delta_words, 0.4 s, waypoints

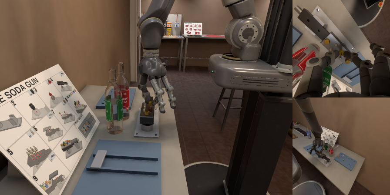R 26 319 743, 3 100 -3, 67 -4 -74, 12, tips 0 -18 176, 30 94 176, 0 17 177, -30 94 176. Base. Camera 451, 1 39 92, 100 -2 0

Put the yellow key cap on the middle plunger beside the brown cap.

R down 7 away 1 tipaway 0 close 12t500506498i500500500m500490496r500500500 B500500500
